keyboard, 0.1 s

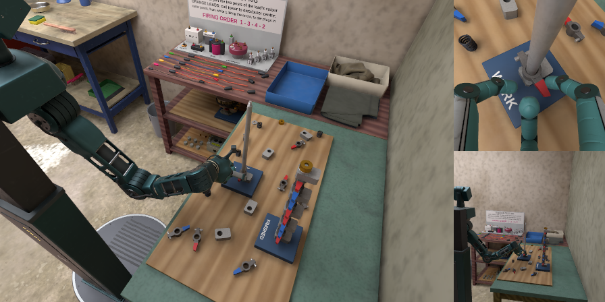R 44 785 594, 56 78 29, 17 23 -96, 40, tips 0 -28 145, 30 17 153, 19 -11 99. Base. Camera 842, 1 73 68, 100 -2 0

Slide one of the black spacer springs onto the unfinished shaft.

> d1 r2 s1 x1 thumb 0 0 1
